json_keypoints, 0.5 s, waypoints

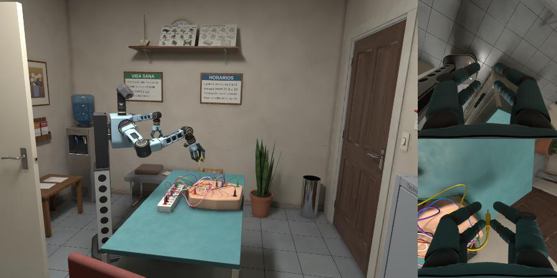R 527 -446 206, 46 3 -89, 76 50 42, 19, tips 18 -17 131, 19 18 131, -19 12 131, -19 -10 131. L 372 318 207, 0 10 -100, 100 -1 0, 24, tips 19 20 131, 19 -20 131, -19 -20 131, -19 21 132. Base. Camera -89 -2126 693, 37 91 -19, 93 -37 2
{"right": {"points": [471.3, -449.7, 311.9, 512.1, -455.3, 197.5, 541.4, -435.9, 213.5], "thumb": [18.5, -17.3, 131.2], "index": [18.6, 17.5, 131.3], "middle": [-18.6, 11.6, 131.2], "ring": [-18.6, -10.4, 131.0]}, "left": {"points": [371.7, 306.3, 326.0, 393.9, 317.8, 206.7, 350.2, 318.1, 206.6], "thumb": [18.6, 20.0, 131.5], "index": [18.6, -19.9, 131.2], "middle": [-18.6, -20.3, 131.4], "ring": [-18.6, 20.7, 131.6]}, "base": [0.0, 0.0, 0.000]}

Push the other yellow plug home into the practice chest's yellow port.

{"right": {"points": [453.0, -506.4, 255.0, 483.2, -551.3, 146.1, 506.5, -520.5, 146.8], "thumb": [18.5, -17.7, 131.1], "index": [18.6, 17.6, 131.4], "middle": [-18.6, -2.7, 124.6], "ring": [-18.6, 3.4, 124.6]}, "left": {"points": [371.8, 305.9, 326.1, 393.9, 317.5, 206.7, 350.2, 317.8, 206.6], "index": [18.6, -20.0, 131.2], "middle": [-18.6, -20.2, 131.3], "ring": [-18.6, 20.4, 131.5]}, "base": [-0.1, -0.1, 0.000]}
